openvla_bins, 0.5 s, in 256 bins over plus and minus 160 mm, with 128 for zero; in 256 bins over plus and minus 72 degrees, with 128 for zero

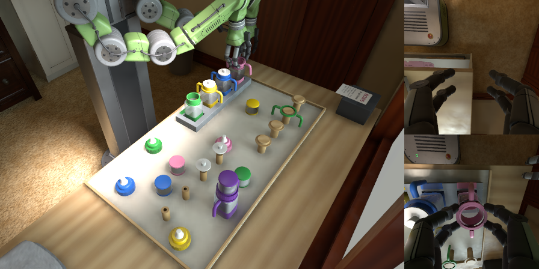R 147 -301 1166, 13 65 75, 59 -66 47, 43, tips 19 -29 146, 18 30 146, -18 29 146, -18 -29 146. L 213 -398 1397, 0 70 72, 61 -57 55, 62, tips 18 39 146, 18 -39 146, -18 -39 146, -18 39 147. Base. Camera 760, 0 -69 -72

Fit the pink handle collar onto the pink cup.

127 131 130 123 120 136 56 128 128 128 128 128 128 128 128 128 128 128 128 128 128 128 128 128 128 126 128 128 128 128 128 128 128 128 128 128 128 128 128 128 128
